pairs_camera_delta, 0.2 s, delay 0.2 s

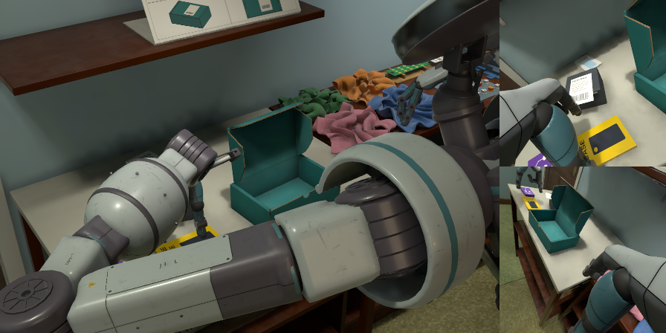R 463 -117 1609, 4 92 40, -95 -9 30, 119, tips 21 -14 152, 30 125 155, 5 130 154. L -139 111 1410, 10 83 55, 56 41 -72, 68, tips 21 4 153, 22 -114 157, 8 -54 93. Base. Camera 1732, -2 -85 -52

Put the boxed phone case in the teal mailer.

R: position x=+0 y=+0 z=+0 thumb thumb_x=+0 thumb_y=+0 thumb_z=+0 index index_x=+0 index_y=+4 index_z=-2 middle middle_x=+0 middle_y=-1 middle_z=+0 | L: position x=-2 y=+45 z=+36 rotation rx=+1.1 ry=-1.1 rz=+0.3 grip=-10 thumb thumb_x=+0 thumb_y=-12 thumb_z=+1 index index_x=+0 index_y=+1 index_z=-1 middle middle_x=+0 middle_y=+0 middle_z=-2 | base forward=+0 left=+0 turn_left=+0.0
